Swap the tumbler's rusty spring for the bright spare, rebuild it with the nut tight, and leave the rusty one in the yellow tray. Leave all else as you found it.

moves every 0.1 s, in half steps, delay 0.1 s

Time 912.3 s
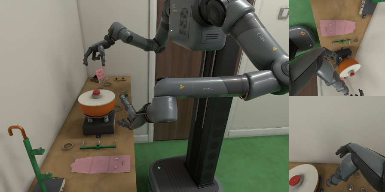C526 R438571492490586450402501521081t517498624i528594625m506596625r487540567e527563571 L482590402435490575506401492096t517513622i529394623m506393625r482393621e604547377

R516510438522508493500t500508499i499490500m500488500 L453542513501510498500
R517510436522508493500t500505500i500495500m500495500 L453542515501510496500
R519510437522506493500t500505500i500496500m500495500 L454540519501508496500
R519510437522506493500t500505500e446496430 L457536524499506498500
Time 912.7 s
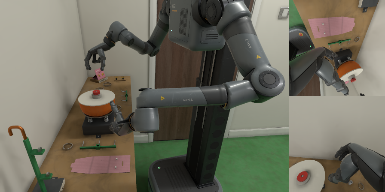C526 R442573479492593465404501527058t517508623i527582625m506583625r487540567e515565559 L472599405441490580504401490096t517513622i529394623m506393625r482393621e590554377

R517510436523508491500t499500500i500499500m500499500 L462530525498504499500
R516510438523508491500t500509499i500494499m500495499r500500498 L469522525501504498500
R518510439522506493500t500502500i500499500m500499500r500500499 L473518526
R518510440522506495500t501508500i500497500m500496500r500500499 L475516526
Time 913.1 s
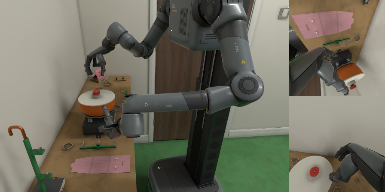C526 R445576466496598482405502533051t517513623i526579625m506580624r487540567e505564543 L463606410444490582502401490096t517513622i529394623m506393625r482393621e579558379

R514510448518506494500t500498500i500503500m500502500r500500501 L475514531
R511508457516506496500i500502500m500502500 L478510529
R510506470511504497500 L483506525
R505502481507502498500 L489504518
